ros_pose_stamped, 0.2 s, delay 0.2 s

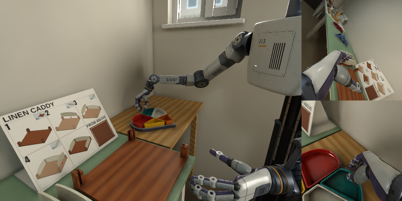R 595 -468 60, -5 36 -93, 94 -29 -16, 18, tips 15 30 124, 22 62 125, 5 63 125, -13 62 122, -28 61 109. L 515 272 198, 67 -74 1, -74 -66 8, 96, tips 15 12 123, 21 -106 124, 4 -106 125, -13 -107 122, -28 -104 102. Base. Camera 700 582 494, -15 -93 -33, -99 16 -2
right_pose: {position: {x: 0.5948, y: -0.4680, z: 0.0596}, orientation: {x: -0.800, y: -0.572, z: -0.085, w: 0.161}}
right_gripper: {position: 0.0179}
right_thumb: {thumb_x: 0.0155, thumb_y: 0.0298, thumb_z: 0.1240}
right_index: {index_x: 0.0219, index_y: 0.0623, index_z: 0.1252}
right_middle: {middle_x: 0.0045, middle_y: 0.0630, middle_z: 0.1253}
right_ring: {ring_x: -0.0125, ring_y: 0.0625, ring_z: 0.1217}
right_little: {little_x: -0.0281, little_y: 0.0613, little_z: 0.1088}
left_pose: {position: {x: 0.5154, y: 0.2722, z: 0.1978}, orientation: {x: 0.654, y: -0.260, z: 0.637, w: 0.317}}
left_gripper: {position: 0.0960}
left_thumb: {thumb_x: 0.0151, thumb_y: 0.0120, thumb_z: 0.1231}
left_index: {index_x: 0.0211, index_y: -0.1056, index_z: 0.1242}
left_middle: {middle_x: 0.0040, middle_y: -0.1062, middle_z: 0.1253}
left_ring: {ring_x: -0.0126, ring_y: -0.1069, ring_z: 0.1215}
left_little: {little_x: -0.0281, little_y: -0.1044, little_z: 0.1022}
base: {forward: 0.0000, left: 0.0000, turn_left: 0.000}

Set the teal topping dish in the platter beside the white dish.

right_pose: {position: {x: 0.5639, y: -0.4443, z: 0.1112}, orientation: {x: -0.818, y: -0.546, z: -0.090, w: 0.158}}
right_gripper: {position: 0.0579}
right_thumb: {thumb_x: 0.0154, thumb_y: 0.0098, thumb_z: 0.1248}
right_index: {index_x: 0.0208, index_y: 0.0837, index_z: 0.1255}
right_middle: {middle_x: 0.0045, middle_y: 0.0828, middle_z: 0.1254}
right_ring: {ring_x: -0.0126, ring_y: 0.0808, ring_z: 0.1218}
right_little: {little_x: -0.0281, little_y: 0.0840, little_z: 0.1097}
left_pose: {position: {x: 0.5154, y: 0.2722, z: 0.1978}, orientation: {x: 0.654, y: -0.259, z: 0.637, w: 0.317}}
base: {forward: -0.0001, left: -0.0002, turn_left: 0.000}
